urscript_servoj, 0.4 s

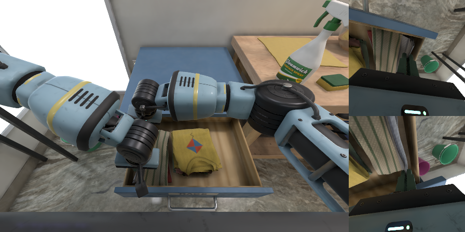R joints 111 -1 -96 78 -104 68 -100, 514 124 110, 15 23 -96, -4 97 23, 3. L joints 133 20 -121 128 84 -74 107, 350 122 111, 3 22 -97, -2 97 22, 5. Torso joints 359. Base. Head 0 52. Camera 206 0 574, 62 0 -79, 0 -100 0
servoj([1.9420, -0.0127, -1.6728, 1.3643, -1.8223, 1.1858, -1.7380]) # right
rq_move(248) # right
servoj([2.3175, 0.3465, -2.1204, 2.2285, 1.4714, -1.2993, 1.8612]) # left
rq_move(244) # left
set_torso([0.359])
set_base([0.000, 0.000, 0.0000])
set_head([0.0000, 0.9062])

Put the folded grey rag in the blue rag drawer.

servoj([1.9034, 0.0882, -1.6759, 1.4526, -1.8560, 1.1089, -1.7475]) # right
rq_move(255) # right
servoj([2.2720, 0.2241, -2.1168, 2.1372, 1.4971, -1.3426, 1.8926]) # left
rq_move(240) # left
